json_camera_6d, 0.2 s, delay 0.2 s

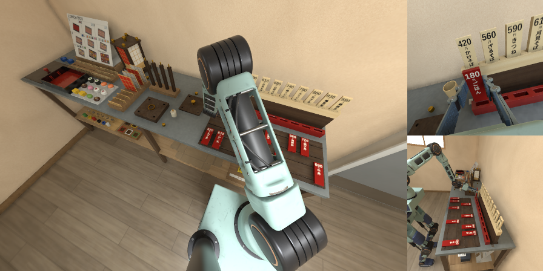R 136 -274 841, 36 -55 76, 92 32 -20, 41. Base. Camera 718, 0 -53 -85
{"arm": {"position": [0.136, -0.274, 0.841], "rotation": [0.135, -0.771, -0.622, 0.925, 0.323, -0.199], "gripper": 0.041}, "base": [0.000, 0.000, 0.000]}

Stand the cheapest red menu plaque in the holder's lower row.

{"arm": {"position": [0.137, -0.268, 0.851], "rotation": [0.134, -0.770, -0.623, 0.922, 0.328, -0.207], "gripper": 0.032}, "base": [0.000, 0.000, 0.000]}
